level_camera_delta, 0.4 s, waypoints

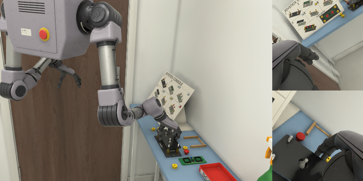R 207 632 1060, 2 100 0, 97 -2 23, 67, tips 15 5 124, 24 87 126, 5 87 125, -12 41 58, -27 39 53. L -373 465 1306, 0 100 0, -94 0 -34, 96, tips 15 12 123, 26 -105 124, 5 -106 125, -16 -106 122, -40 -102 103. Base. Camera 1484, 2 34 94, 100 -6 0

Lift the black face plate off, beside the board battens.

R500484500500500500486t501518499i499490500m500491499r500501498l500501498 L500500500500498500500 B500500500
